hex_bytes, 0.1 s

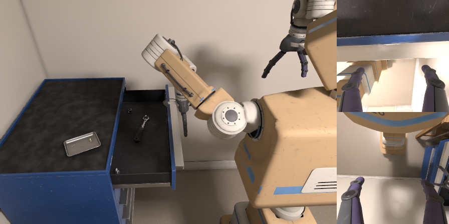R 429 430 781, 0 100 0, -100 0 -5, 126, tips 0 -74 146, 0 74 147. L 78 736 860, 9 100 0, -4 0 100, 126, tips 0 75 146, 0 -74 147. Camera 849, 0 61 79, 100 0 0

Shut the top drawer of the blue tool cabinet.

80080080080080080000080080080080080080085B7FA7F580181880000A800800800800800800
